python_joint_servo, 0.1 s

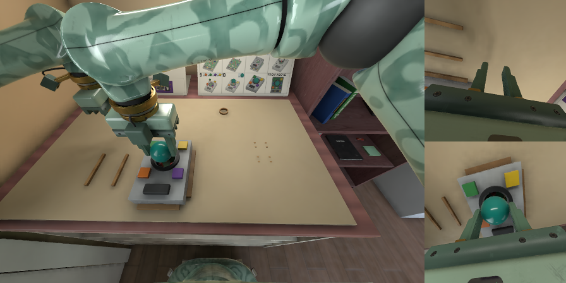R joints 129 -9 -98 87 144 -97 123, 409 124 86, -1 -1 -100, -2 -100 1, 51. L joints 111 54 -84 105 138 -122 2, 523 268 72, 0 -1 -100, 100 -2 0, 28. Torso joints 188. Base. Head 0 51. Camera 213 0 363, 63 0 -78, 0 -100 0
right.servo_j([2.256, -0.164, -1.707, 1.519, 2.509, -1.687, 2.154])
right.gripper.move(0.051)
left.servo_j([1.932, 0.935, -1.472, 1.829, 2.403, -2.124, 0.040])
left.gripper.move(0.028)
torso.move(0.188)
base.move(0.000, 0.000, 0.000)
head.move(-0.002, 0.893)

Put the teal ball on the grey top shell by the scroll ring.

right.servo_j([2.252, -0.165, -1.709, 1.518, 2.504, -1.685, 2.152])
right.gripper.move(0.041)
head.move(-0.003, 0.893)
